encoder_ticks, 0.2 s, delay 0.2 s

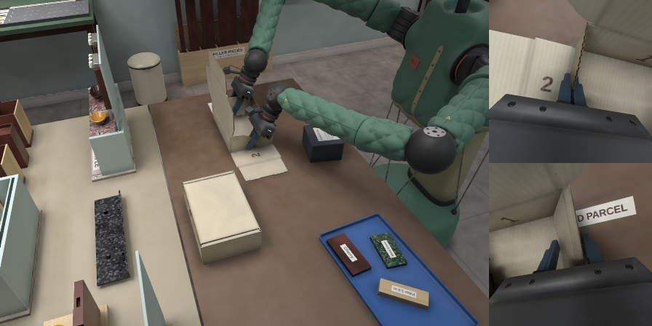R joints 115 35 -124 103 76 -52 73, 881 -132 34, 50 6 -86, 4 -100 -4, 44. L joints 94 36 -98 103 61 -73 74, 878 93 19, 52 2 -85, 3 -100 0, 2. Torso joints 454. Base. Camera 1163 1108 845, -19 -73 -65, -96 28 -2
3353,2444,640,3221,2909,1453,2883,44,3120,2458,935,3217,2745,1212,2895,2,454,0,0,2048

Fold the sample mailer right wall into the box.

3355,2445,627,3220,2900,1433,2878,26,3113,2456,930,3216,2732,1218,2902,0,454,0,0,2048
